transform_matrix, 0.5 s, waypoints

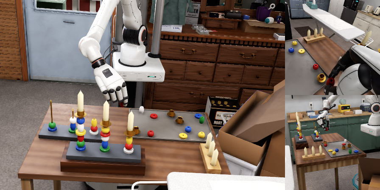R 588 -93 151, -13 33 -94, 91 41 2, 9, tips 21 44 176, 22 84 178, 10 64 90, -15 60 80, -31 59 72. Camera 1935 -219 874, -88 14 -45, 12 99 8
matrix: -0.388 0.913 -0.126 0.588 0.853 0.407 0.326 -0.093 0.349 0.019 -0.937 0.151; gripper: 0.009; thumb: 0.021 0.044 0.176; index: 0.022 0.084 0.178; middle: 0.010 0.064 0.090; ring: -0.015 0.060 0.080; little: -0.031 0.059 0.072

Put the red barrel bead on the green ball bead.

matrix: -0.300 0.948 -0.102 0.617 0.887 0.317 0.335 -0.286 0.350 0.010 -0.937 0.193; gripper: 0.000; thumb: 0.022 0.054 0.174; index: 0.024 0.074 0.175; middle: 0.009 0.064 0.089; little: -0.030 0.059 0.073
